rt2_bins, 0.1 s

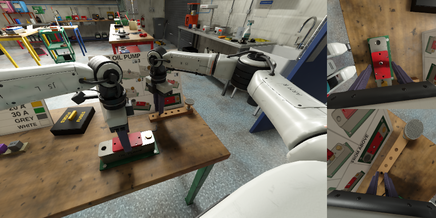R 567 -240 56, 0 0 -100, -97 -23 0, 20. L 449 -47 83, 0 0 -100, 98 -18 0, 74. Base. Camera 145 -40 459, 67 -36 -65, -47 -88 0

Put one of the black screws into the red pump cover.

0 128 128 124 128 128 128 215 126 136 137 128 128 128 108 128 128 128
